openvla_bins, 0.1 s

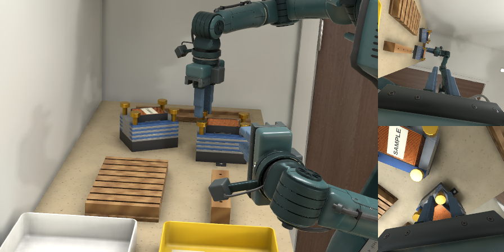R 34 -38 1537, -5 95 32, 52 -25 82, 31. L 92 22 990, -23 -33 92, 4 -94 -33, 17. Base. Camera 553, 5 -95 -32

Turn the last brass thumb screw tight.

128 128 128 130 85 113 71 128 128 128 128 128 128 39 128 128 128
